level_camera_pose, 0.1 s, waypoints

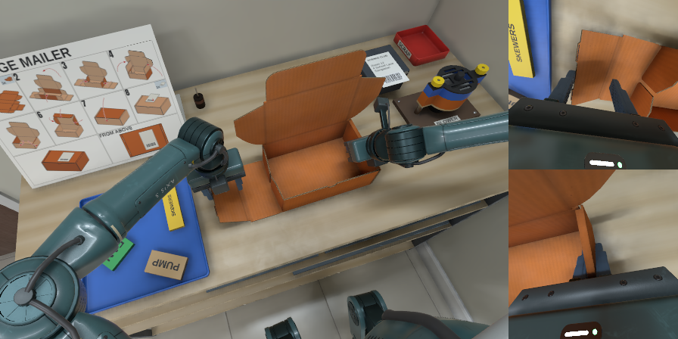R 221 650 405, -17 84 52, 95 0 30, 9. L -98 621 279, 5 100 1, 95 -5 30, 61. Base. Camera 678, -4 88 47, 100 5 0
R555662351483584552595500530009 L476655320505600501595495530061 B500500500

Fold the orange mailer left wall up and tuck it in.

R556665352483583552595501530008 L481650322505600501595494529060
